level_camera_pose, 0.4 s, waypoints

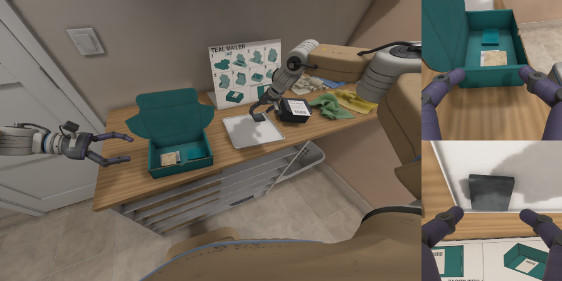R 245 435 565, -6 93 37, -98 0 -17, 66, tips 0 -41 146, 0 41 147. L -273 364 279, 88 42 22, 24 0 -97, 62, tips 0 40 146, 0 -39 147. Base. Camera 481, 0 76 65, 100 0 0
R561609391494593537402500483066t500500500i500500500 L432591320588542522524500403062t500500500i500500500 B500500500

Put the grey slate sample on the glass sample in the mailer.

R560616389494593537401500484066
